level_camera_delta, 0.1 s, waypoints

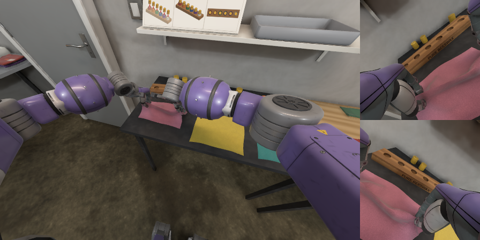R -3 440 436, 0 100 1, 28 -1 96, 0, tips 16 44 122, 18 56 125, 4 48 125, -12 47 122. L -179 451 485, 0 100 0, -28 0 -96, 1, tips 16 -40 122, 21 -55 124, 4 -58 124, -13 -54 122. Base. Head 15 50. Camera 513, 0 77 64, 100 0 0

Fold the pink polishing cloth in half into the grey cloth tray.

R500500500500500500500t503525487i501482492m501490495r500500500 L500494501501500500499t500499500i500503499m500499500r500499500
